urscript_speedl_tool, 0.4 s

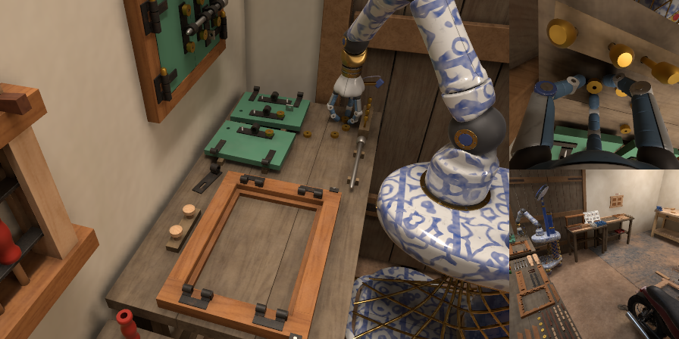R 275 740 1154, 0 100 0, -47 0 -88, 31, tips 0 -23 147, 21 12 147, -20 12 147. Base. Camera 1557, -1 64 77, 100 1 0

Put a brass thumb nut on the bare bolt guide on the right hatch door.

speedl(in_tool([-0.001, -0.002, 0.002, 0.00, 0.00, 0.00]), a=5)
rq_move(215)
set_thumb([0.000, 0.013, 0.000])
set_index([-0.010, -0.005, 0.000])
set_middle([0.012, -0.007, 0.000])
set_base([0.000, 0.000, 0.000])
